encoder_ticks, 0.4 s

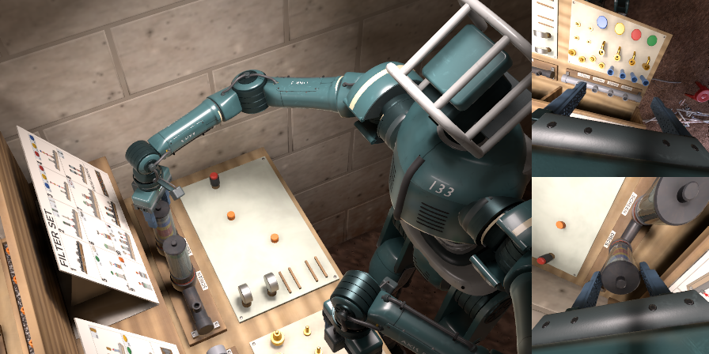R joints 70 51 -72 63 -102 86 -120, 548 -421 197, 0 0 -100, 76 65 0, 64. L joints 113 50 -94 111 108 -97 62, 406 199 413, 0 0 -100, 0 100 0, 110. Torso joints 489. Base. Camera 721 586 1530, -27 -57 -78, -88 48 -5
2841,2625,1234,2763,884,3031,678,64,3329,2612,981,3310,3282,941,2754,110,489,0,0,2048

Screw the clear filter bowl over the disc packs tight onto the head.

2852,2626,1215,2762,896,3025,205,52,3329,2612,981,3310,3283,941,2754,110,489,0,0,2048
